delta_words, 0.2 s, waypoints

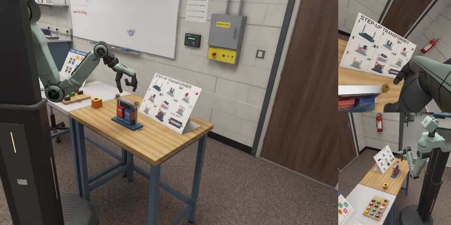R -207 437 1284, 5 100 1, 96 -5 29, 34, tips 18 19 149, 20 93 150, 8 52 87, -13 49 76. Base. Camera 1569, 3 40 92, 100 -7 0

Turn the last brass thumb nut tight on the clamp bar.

R left 25 up 20 near 5 ccw 1 open 10t501493500i500506500m500500502r500499504 B500500500
